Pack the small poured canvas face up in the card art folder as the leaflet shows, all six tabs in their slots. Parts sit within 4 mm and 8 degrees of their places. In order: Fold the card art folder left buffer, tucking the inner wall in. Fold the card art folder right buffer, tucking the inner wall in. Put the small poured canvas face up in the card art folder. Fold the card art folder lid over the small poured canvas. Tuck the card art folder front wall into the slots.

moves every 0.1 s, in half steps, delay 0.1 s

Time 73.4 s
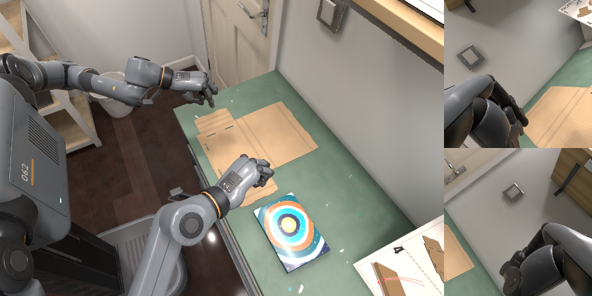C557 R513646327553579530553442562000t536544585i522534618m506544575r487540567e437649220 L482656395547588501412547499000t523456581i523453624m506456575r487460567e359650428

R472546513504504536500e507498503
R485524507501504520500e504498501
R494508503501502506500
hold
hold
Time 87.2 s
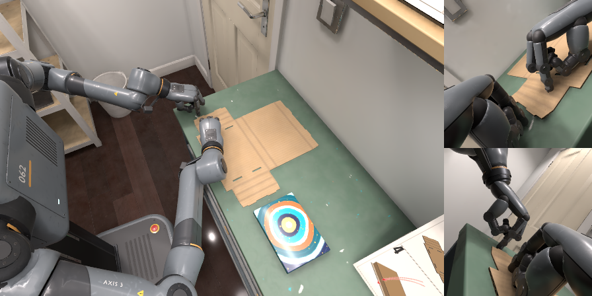C557 R478688395497577564497436577000t524544581i524550624m506544575r487540567e467646262 L466687414529596505404529495000t523456581i523453624m506456575r487460567e341646425

Ri499490496
Ri499489495 L505508505
R501530504i499488495
R501516504i499487494
R499498504i499486494
R497484507i499490495
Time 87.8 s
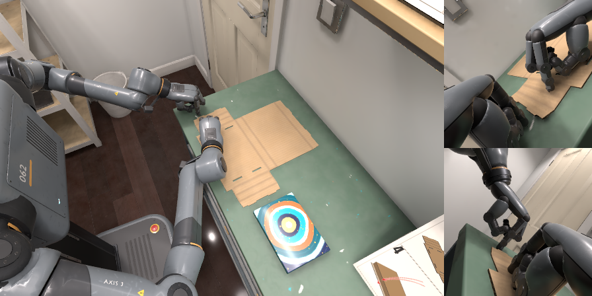C557 R478687395497578563497437578000t524544581i523547623m506544575r487540567e467646262 L467687414529596505404529495000t523456581i523454623m506456575r487460567e342647425

R497478509i499490495 L500508502498500498500
R493486517i500499500 L500510502486500490500
R490504522i500506503 L500510502477500484500i500499500
R493518517i501507503 L498510502474500480500
R497524507 L498510500474500478500
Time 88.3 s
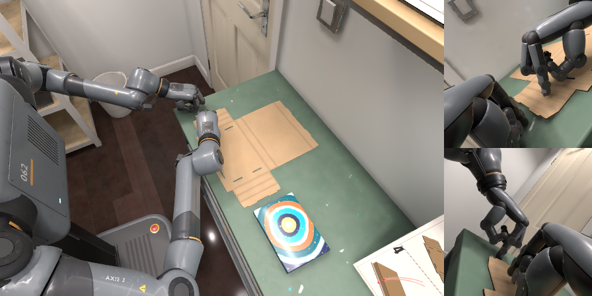C557 R476685399497579562497438579000t524543581i523546623m506544575r487540567e467647264 L467688414537593494407537491000t523457581i523453624m506456575r487460567e339647424

R500524500i500502501 L498508500472498478500i500498501
R500522500 L500508500475498482500
R500528502 L500506502486500490500
R500532502i500499500 L502506502493500495500
R499532504i500498499 L504504497489500494500i500501500
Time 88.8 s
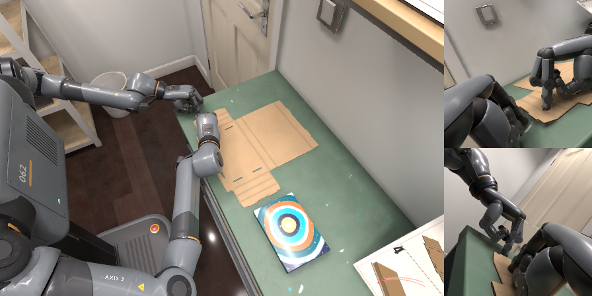C557 R475688399498577563497437577000t524544581i524549625m506544575r487540567e466649266 L467688413551583477414548483000t523456581i524451624m506456575r487460567e334648420

Ri500497499 L507502493485500492500
Ri500497499 L509500492487500494500
Ri499494498 L510498490
R501532504i500496499 L512496486500500502500i500501500
Ri500496499 L513492482507500503500
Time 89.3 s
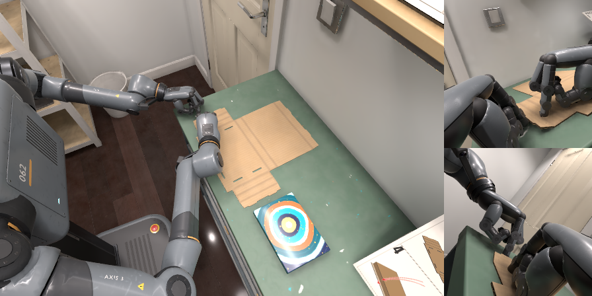C557 R475688400497577563497436577000t524544581i524548624m506544575r487540567e466649265 L468687411554579471416550478000t523456581i523455623m506456575r487460567e334649419

L512492478509502505500i500498501
Ri500497499 L513494480512502508500
L513492484516500509500i500497501
L513492484520500509500
Ri500496498 L512494486518500509500
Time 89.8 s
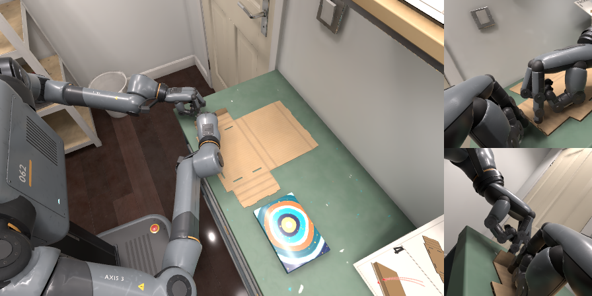C557 R476688400497577564497436577000t524544581i524548624m506544575r487540567e466648266 L470685408549585481413547484000t523456581i523455623m506456575r487460567e336652417

L510496486515500508500i500495502
L510498488511502506500
Ri500498499 L507498493507502505500
Ri500499500
L505500495i500494502
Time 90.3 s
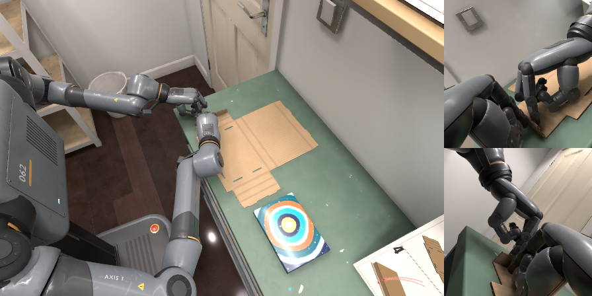C557 R476688400497577564497436577000t524544581i524548624m506544575r487540567e466648265 L470684406543590491410543490000t523456581i523455623m506456575r487460567e339654417

Ri500497499 L502500502495500497500
Ri500494498 L500502510493500495500i501493502
L499502516491500495500
L496502523489500494500
L489500532482502491500i500494502
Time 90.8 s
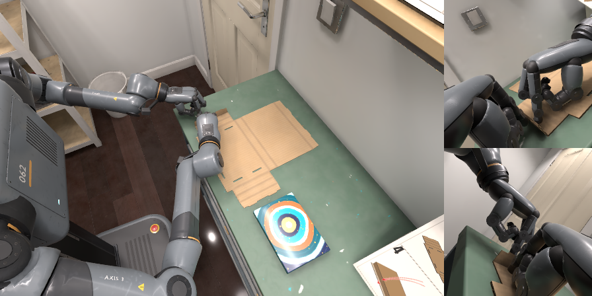C557 R476688399497577564497436577000t524544581i524548624m506544575r487540567e466648266 L470684408546588487411545487000t523457581i524452624m506456575r487460567e338653417

Ri499493497 L486498535480500491500
L492498524489500496500i500499500
L500502510496500499500i500504499
hold
Ri499492497
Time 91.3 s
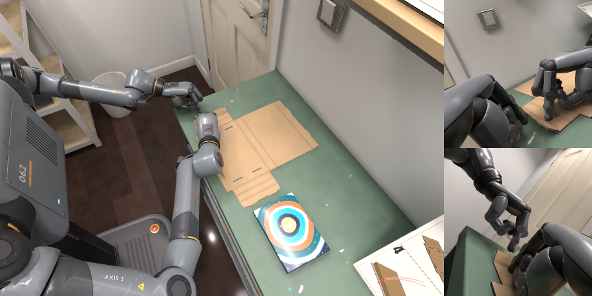C557 R476688400497577564497436577000t524544581i524548624m506544575r487540567e466649266 L467683412551583478414548483000t523456581i524451624m506456575r487460567e334647420

R498532502
R498524498494500499500 Li500501500
R499514494494498499500 L502502502498500498500
R501494492i499491496 L500498498491498495500
R505484483 L497494494489498494500
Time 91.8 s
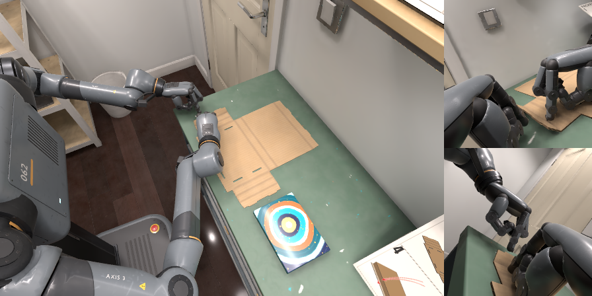C557 R475688399497578562496438578000t524544581i524548624m506544575r487540567e467648265 L467683413552582476414548482000t523456581i524452624m506456575r487460567e334648420

R516490465 L499494494
R522508460i500501501 L501500496
R513530480i500505502 L502502498
R504538497 L502504500498500500500
R500536502i500503501 L502508498
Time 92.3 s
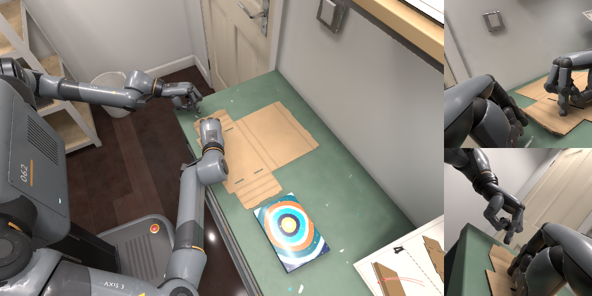C557 R479687392497578563496437578000t524544581i523545623m506544575r487540567e469644260 L467682411554580474416550479000t523456581i524452624m506456575r487460567e333649418

Ri500502501 L505514495
R499534508i500503501 L508516497
Ri500501501 L510512496
Ri500499500 L509504494
Ri500497499 L509500490
